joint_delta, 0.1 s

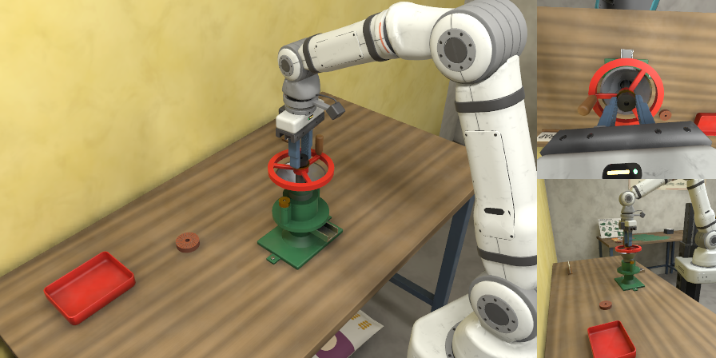R joints 78 17 101 0 62 167, 167 -486 1057, 0 1 -100, 90 43 1, 32. Torso joints 481. Base. Camera 644 321 1709, -35 -72 -60, -88 46 -3

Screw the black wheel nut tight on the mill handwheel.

R501500500500500499510 B500500500
